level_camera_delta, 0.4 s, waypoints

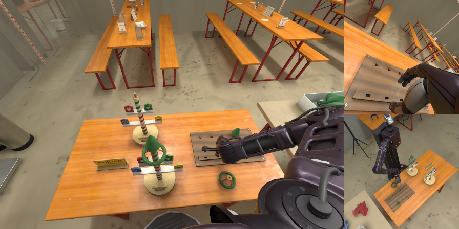R 217 631 309, 0 100 0, 37 0 93, 40, tips 13 13 104, 20 66 105, 6 66 105, -8 33 56, -18 32 50. Base. Head -20 50. Camera 797, 0 77 64, 100 0 0

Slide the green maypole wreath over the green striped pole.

R570583406500516500499t500500500i500500500m500500500r500500500l500500500 B500500500 E500500
